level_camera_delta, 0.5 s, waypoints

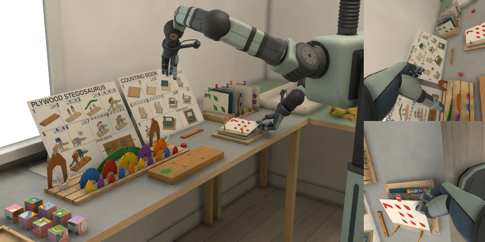R 336 636 2016, -95 25 21, 28 95 14, 1, tips 13 32 104, 19 45 106, 6 45 105, -8 36 47. L -37 368 1778, 0 100 -1, 22 -1 -98, 81, tips 13 10 103, 18 -89 104, 3 -89 105, -11 -90 102. Base. Camera 694, 0 30 96, 100 0 0

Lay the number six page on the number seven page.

R509508505487505473503t499498500i500502500m500502500r500500500 L499500500 B500500500
